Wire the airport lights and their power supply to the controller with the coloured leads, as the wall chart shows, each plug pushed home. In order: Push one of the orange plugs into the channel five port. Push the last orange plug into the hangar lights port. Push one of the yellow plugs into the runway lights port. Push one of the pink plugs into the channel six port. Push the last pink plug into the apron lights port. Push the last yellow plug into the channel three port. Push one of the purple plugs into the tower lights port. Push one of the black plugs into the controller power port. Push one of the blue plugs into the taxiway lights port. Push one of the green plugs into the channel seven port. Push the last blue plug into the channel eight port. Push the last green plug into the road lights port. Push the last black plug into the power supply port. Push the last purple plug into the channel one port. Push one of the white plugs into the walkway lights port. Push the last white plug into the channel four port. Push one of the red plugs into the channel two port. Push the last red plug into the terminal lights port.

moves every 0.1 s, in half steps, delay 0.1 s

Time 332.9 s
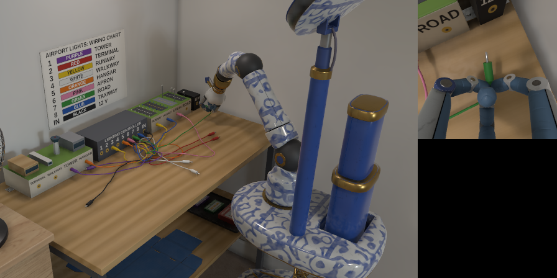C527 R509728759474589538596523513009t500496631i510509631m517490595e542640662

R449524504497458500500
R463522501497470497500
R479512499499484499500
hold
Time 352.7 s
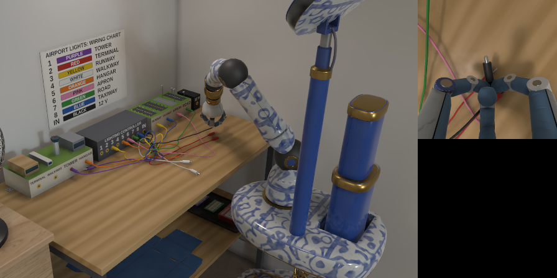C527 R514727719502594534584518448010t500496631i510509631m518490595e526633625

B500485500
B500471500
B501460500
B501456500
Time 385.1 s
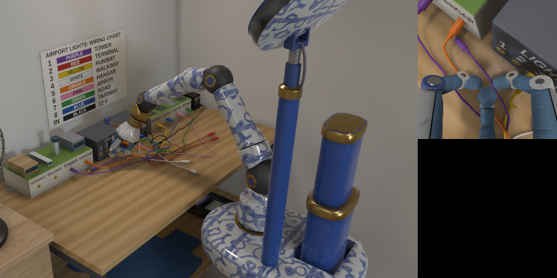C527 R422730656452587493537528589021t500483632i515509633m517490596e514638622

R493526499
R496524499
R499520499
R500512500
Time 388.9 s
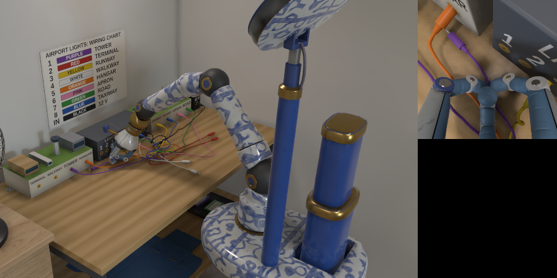C527 R421738656452587493537528589009t500495630i510508631m518490595e511642625

R503486497504494499500t500506497
R506474494507488496500i498498499
R511464488507474493500t500506497
R515462484506460491500
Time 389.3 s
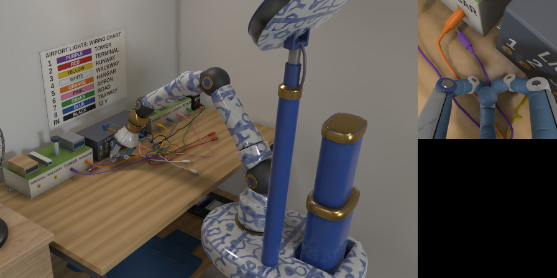C527 R421734655454589492532524592008t500498630i510509631m518490595e512640623

R517466483506452491500t500506497
R512472481504452490500
R511478483503456491500
R508482486503464494500t500506496
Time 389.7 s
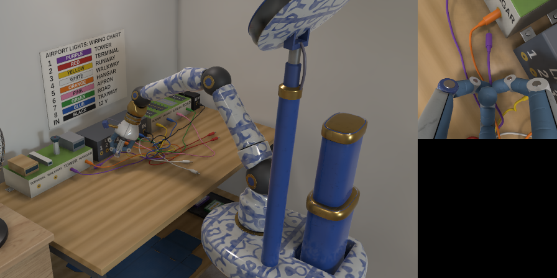C527 R425728651464592483502519598008t500500630i509511632m518490595e513640623

R507488493501478496500
hold
hold
Rt500506496
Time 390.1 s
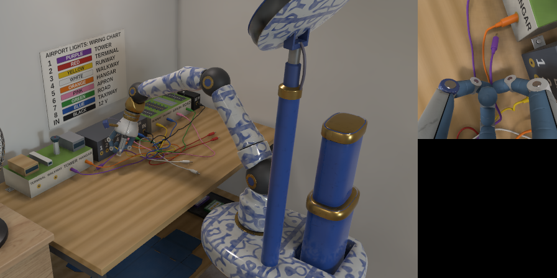C527 R426726649469593479489518598008t500501630i509511632m518490595e512641624

R500498497500498500500
R504490487501484499500
R509480476503466497500
R516478463504452496500
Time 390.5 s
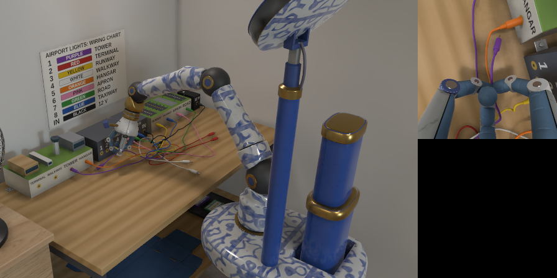C527 R427724648471593477482518597009t500501631i509512632m518490595e512641624

R522482452504446496500
R523494444504444496500
R523506442503448497500
R522520443503454497500
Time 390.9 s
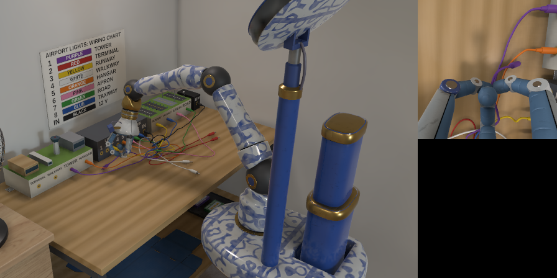C527 R431722637484595472447516584009t500501631i509512632m518490595e512639622

R522528449501460499500
R519534457501468499500
R515534464500478500500
R511530472500484500500
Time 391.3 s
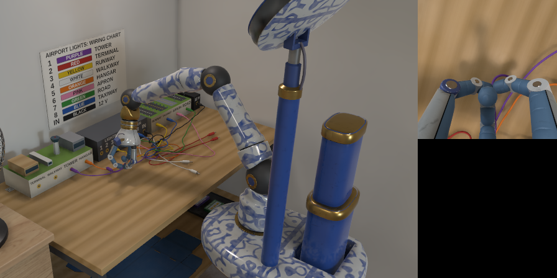C527 R436728627492595470427515567009t500502630i509512632m518490595e512638620

R508522480499486499500
R505512489t500506496
hold
hold
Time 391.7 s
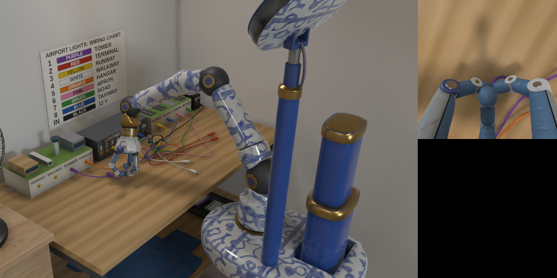C527 R437732624495595469422516561009t500502631i509512632m518490595e511639621

R500500500
R501502499500502500500
R513506496500510500500
R523510494500520500500
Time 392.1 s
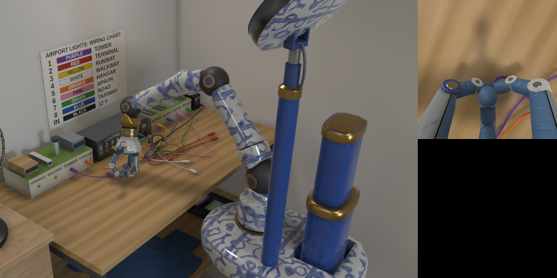C527 R437733623495595469423516562010t500502631i509512632m518490595e511639621

R530514492501528501500
R530514492500530500500e528478491
R528514494500526500500e523484494
R520514497500520500500e517488494
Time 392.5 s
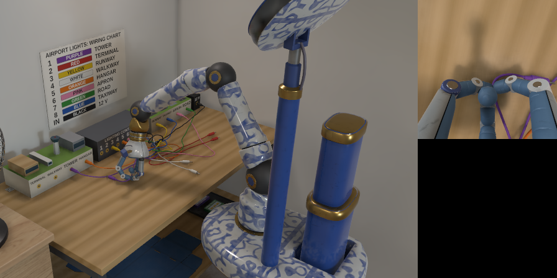C527 R443736622489595471437516576010t500502631i509513632m518490595e516634618

R511508497500512500500
hold
hold
hold
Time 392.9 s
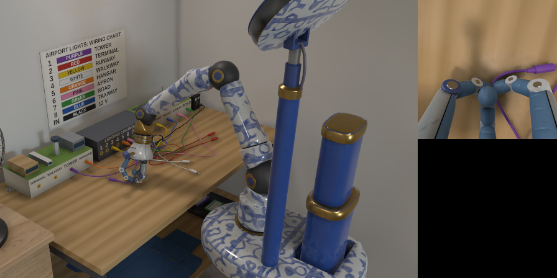C527 R445737622486595472442515580010t500502631i509513632m518490595e518633618

hold
Rt500485502i499491501m478513532
Rt500477502i505492501m472516533
Rt500473501i507494500m474515529
R499498501t500481500i507498500m479512515
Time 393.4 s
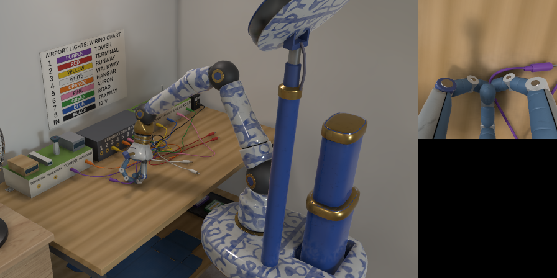C527 R445737622486595472442515580003t500491632i510507633m506497618e518633618

R492496506501502499500t500497500i506500500m488507508
R483490512501508499500t500506501i504501500m490505506
R476482513500524500500i502502500m492504504
R475472509499540501500t500505500i499503500m497502501
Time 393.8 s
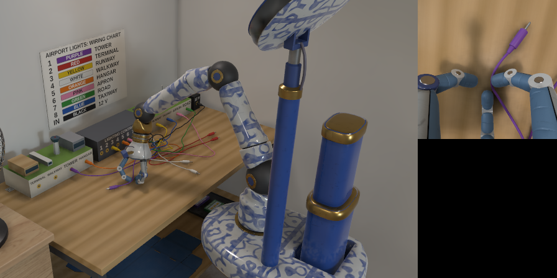C527 R443736623487595473444515582022t500478633i517506633m486508632e517633617

R477468503500560500500i497503500m500500499
R480472498500576500500m502499499
R483480492500584500500
R487488490499586499500
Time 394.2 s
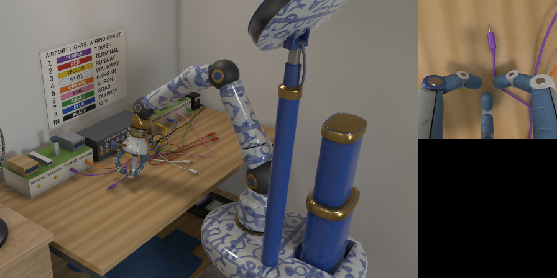C527 R438730624477595480481516597020t500483633i516509633m484509633e518629611

R489496492497584497500
R489500492496580499500
R490502493496570499500
R493502493497560500500
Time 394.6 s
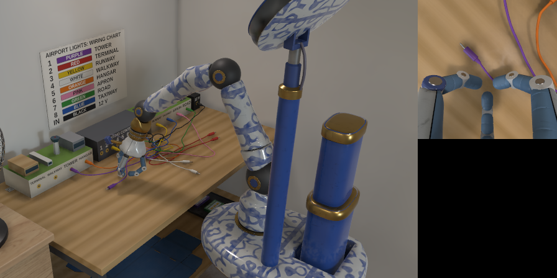C527 R435729623470595494539518590019t500483633i515509633m485509633e518625601

R494502494497548500500
R494502494499538501500
R496500499500522500500
R499500499
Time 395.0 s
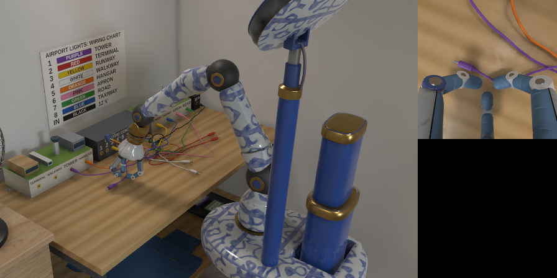C527 R434730622469595503569521570019t500483633i515509633m485509633e516624595

hold
hold
Rm508496502
Rm509495499
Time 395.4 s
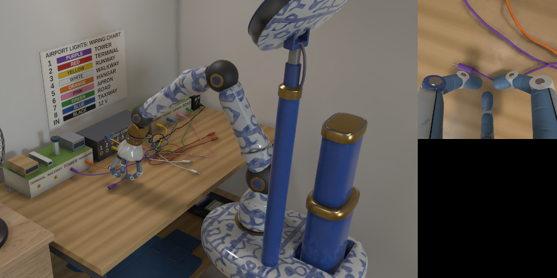C527 R434730621469595504571520567019t500483633i515509633m485509633e516624594

Rm513493490
Rm513492489
Rm512493488
Rm511494487
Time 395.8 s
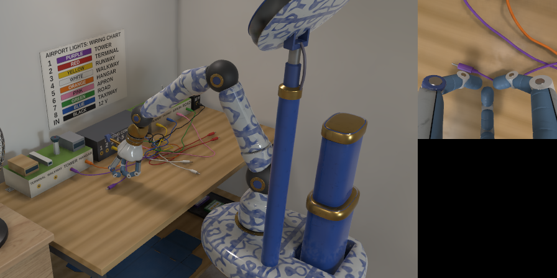C527 R434730621469595504571520567008t500483633i515509633m499501625e516624594

Rm510494487
Rm509495486
Rm508495486
Rm507496486
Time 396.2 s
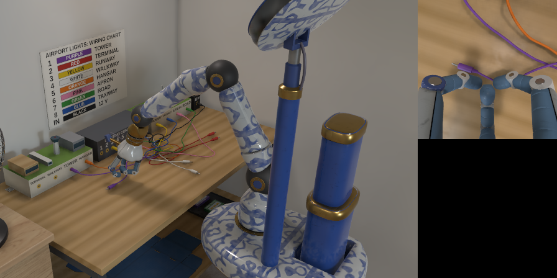C527 R434730621469595504571520567015t500483633i515509633m510494610e516624594

Rm506496487
hold
R500500500500496500500
R499500499500480500500
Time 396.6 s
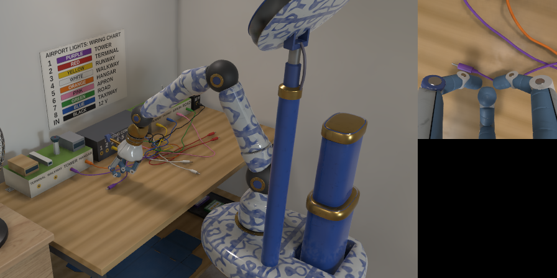C527 R434730621469595504571520568021t500483633i515509633m517490596e516624594

R497502500500458500500
R494502500499434501500
R493504499499420501500e498520562
R491502497499412501500
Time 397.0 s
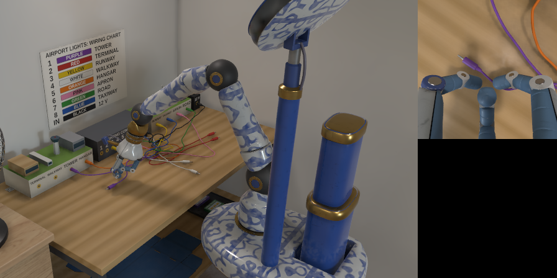C527 R433730621470595494543520588021t500483633i515509633m518489595e516626599

R491502497499410501500
R490504499499416501500
R490504499499426501500
R491502497499440499500
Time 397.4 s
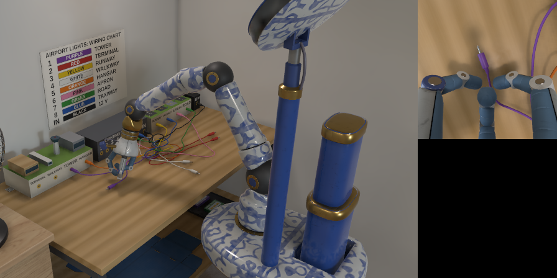C527 R431731620479595477485520597021t500483633i515509633m518489595e513632611

R494500497499456499500
R497500497500476500500
R500500500
R500500500500498500500
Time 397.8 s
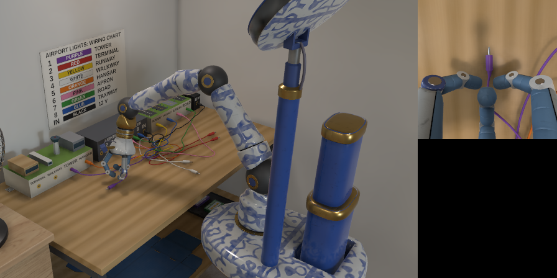C527 R431731620486595472460520589021t500483633i515509633m518489595e510636616

hold
hold
R496512493
R493522487
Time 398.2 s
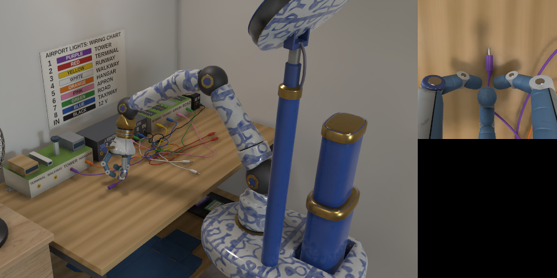C527 R430731620486595472459520589021t500483633i515509633m518489595e509637616

R493528490500498500500
R499524496
hold
hold
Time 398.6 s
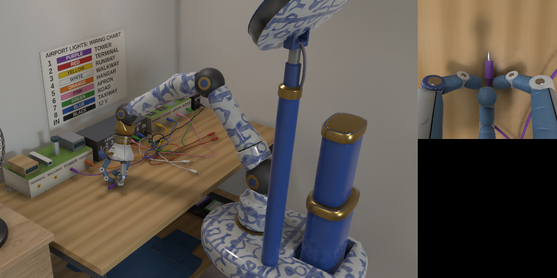C527 R429737618487595472458520589021t500483633i515509633m518489595e507639617

R500500500
hold
hold
R500502500
R500504500
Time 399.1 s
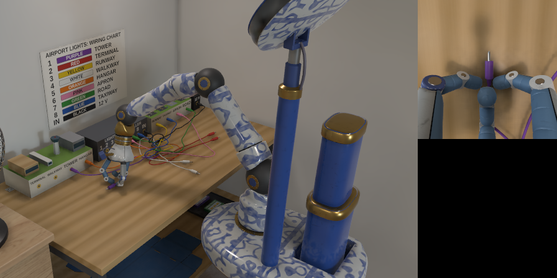C527 R429737618487595472458520589021t500483633i515509633m518489595e507639617

R500504500
R501502499
R501502499
R500502500
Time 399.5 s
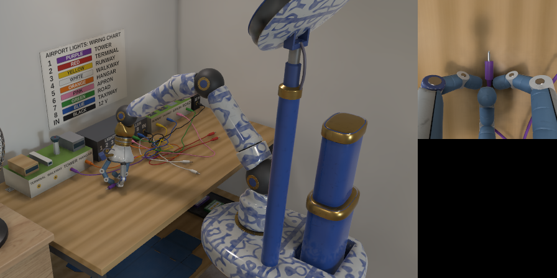C527 R429738618487595472458520589021t500483633i515509633m518489595e507639617

R500504500
R500504500
R500498500
hold
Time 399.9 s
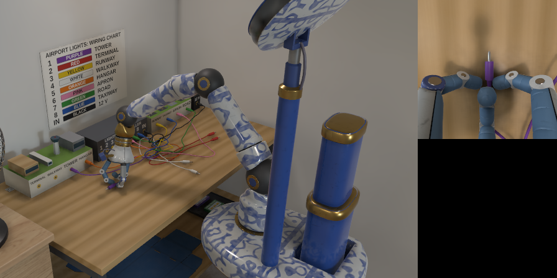C527 R429738618487595472458520589021t500483633i515509632m518489595e507639617

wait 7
Rt500502502i498499501
Ri497498498
Rt500505499i498499501
Rt500506498i498499501
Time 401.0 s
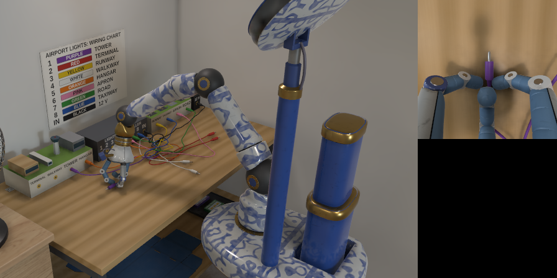C527 R429738618487595472458520589018t500484634i513508632m518489595e507639617

Rt500502502i497498498
Rt500502502i498499501
Rt500506498i498499501
Rt500498502i498499501
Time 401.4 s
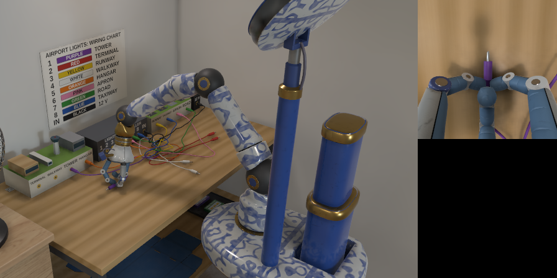C527 R429738618487595472458520589014t500489634i511507632m518489595e507639617

Rt500502502i496498497
Rt500503501i496497497
Rt500504500
hold
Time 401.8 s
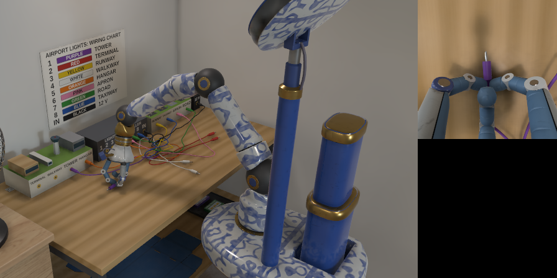C527 R429737618487595472458520589011t500491635i510507633m518489595e507639617

hold
hold
R499488504500514506500i498496498
R499474510500530508500
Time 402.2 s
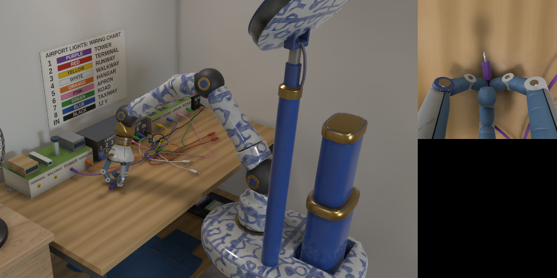C527 R429737618486595472459520589011t500492634i510507633m518489595e507639617

R499466518502548510500
R498470528503560508500
R498476540502572507500
R497484550499580504500
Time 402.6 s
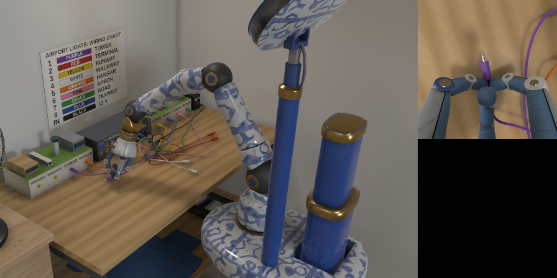C527 R428731622471594481493517598011t500492635i510507633m518489595e513633612

R495490554500582503500
R495492554501582501500
R491494555501582504500
R488500558501580504500
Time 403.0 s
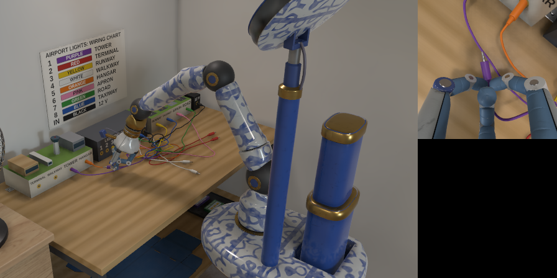C527 R427729634463593500548519586011t500492635i510507633m518489595e514629605

R483508558504572507500
R478514557506562508500
R477518550507546510500
R479518541507534507500
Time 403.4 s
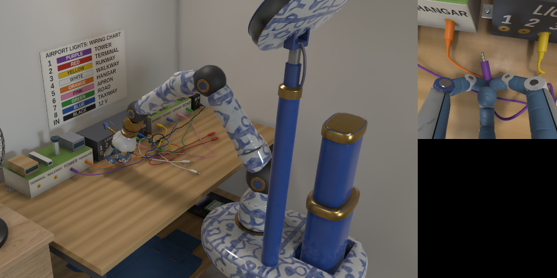C527 R424731647463591520582522553011t500492635i510507633m518489595e507630599

R488512524506518506500
hold
R500500500
hold
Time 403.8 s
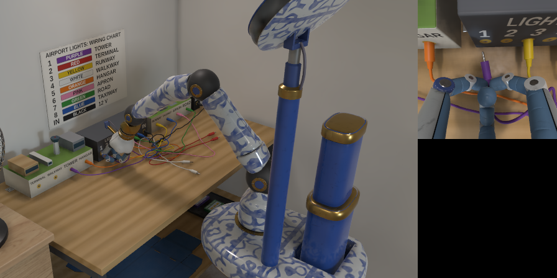C527 R421733651462589526587524544011t500492635i510507633m518489595e502633597

hold
hold
R496500504500504497500
R492500509497506494500
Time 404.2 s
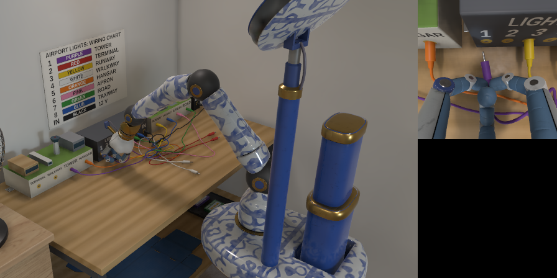C527 R421733651463589527587523544011t500492635i510506633m518489595e502633597

R490502510497506494500
R492502511496504496500
R492500509
R493498507500500500500
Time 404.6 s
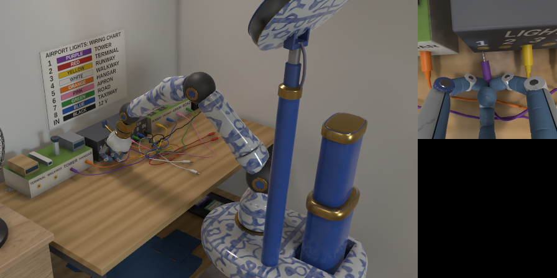C527 R419733653467591526589521540011t500492635i510506633m518489595e499635597

R492496503504494504500
R490492499506490508500
R490492499507486513500
R490494499507486513500
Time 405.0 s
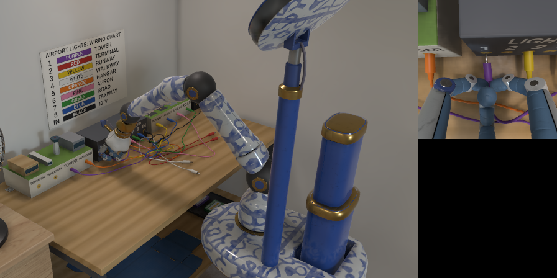C527 R418732653463589526586523545010t500494634i509508633m518489595e500635598

hold
Ri500494498
Ri500495499
hold
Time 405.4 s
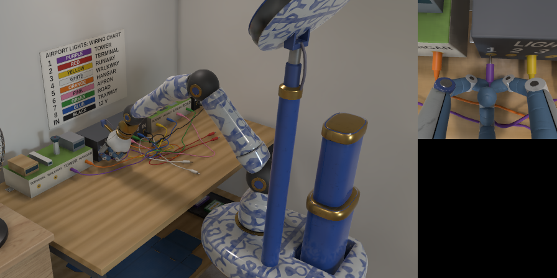C527 R417732653458587527583525550010t500494634i508509633m518489595e502634599

Ri501495499
hold
hold
R500498503
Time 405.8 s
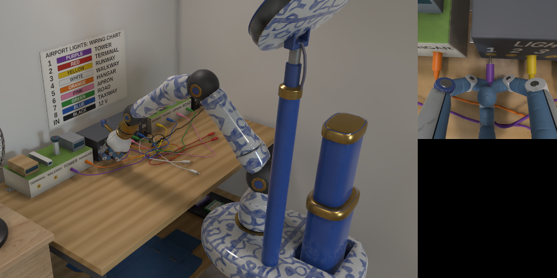C527 R417732653458587526583525550010t500494634i509509633m518489595e502634599

R506498497
R511500494
R515502490
R514500491i498497498
